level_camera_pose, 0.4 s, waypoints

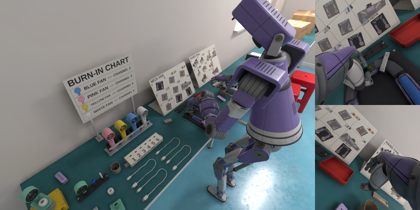R 455 787 1153, -22 92 32, -70 -38 61, 42, tips 15 18 125, 24 75 125, 6 75 125, -10 40 67. L 246 881 963, 0 100 0, 69 0 -72, 7, tips 18 -31 106, 18 -63 108, 6 -44 68, -10 -41 60. Base. Camera 899, -3 65 76, 100 5 0
R614697538478592532430462561042t500500500i500500500m500500500r500500500 L561720491500600500569500428007t500500500i500500500m500500500r500500500 B500500500

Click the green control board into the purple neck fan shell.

L562720491500600500570500429000t500497499i501505498m500500499r500500499
